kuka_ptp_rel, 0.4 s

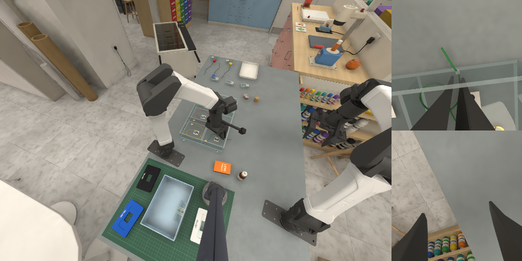R joints 0 27 72 83 88 2, 399 -293 117, -4 3 -100, 4 100 3, 75. L joints 36 2 127 42 84 113, 275 70 24, 5 -17 -98, -97 22 -9, 9. Camera -99 34 632, 47 26 -84, 49 -87 0

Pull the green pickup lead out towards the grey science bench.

L: PTP_REL {A1 0.48, A2 0.77, A3 -11.03, A4 14.49, A5 1.74, A6 -3.54}
L: GRIP(8.6)
